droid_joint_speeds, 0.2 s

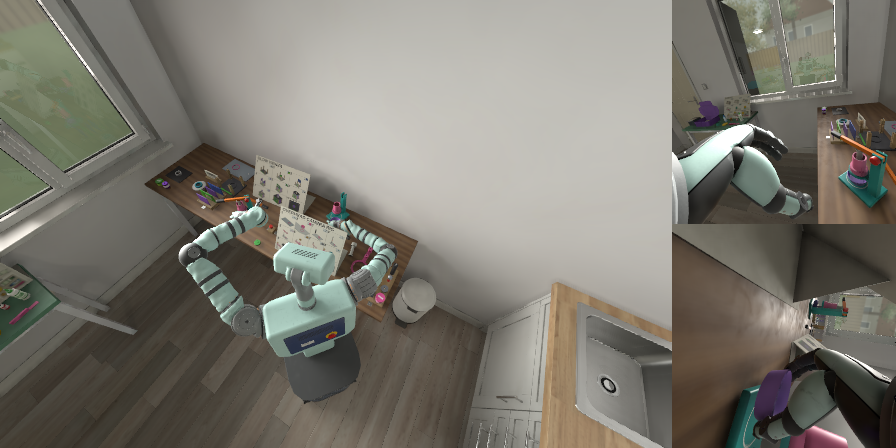R joints 40 59 -43 86 -143 27 138, 631 -325 54, 65 -34 -69, 46 89 0, 60, tips 13 3 105, 18 73 106, 4 78 105. L joints 126 55 -102 102 -150 114 -63, 600 179 382, 57 -6 -82, -26 -96 -11, 56, tips 13 -5 104, 17 -74 105, 4 -74 105. Torso joints 214. Base. Camera -253 12 1370, 54 -21 -82, -34 -94 2

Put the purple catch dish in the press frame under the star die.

[0.34, -0.13, -0.33, -0.62, 0.72, -0.39, -0.43, 0.44, 0.000, 0.000, 0.000, 0.000, 0.000, 0.000, 0.000, 0.000, 0.000, 0.00, 0.00, 0.00, 0.01, 0.00, 0.00, 0.00, 0.30, 0.000, 0.000, 0.000, 0.000, 0.000, 0.000, 0.000, 0.000, 0.000, 0.000, 0.000, 0.000, 0.00]
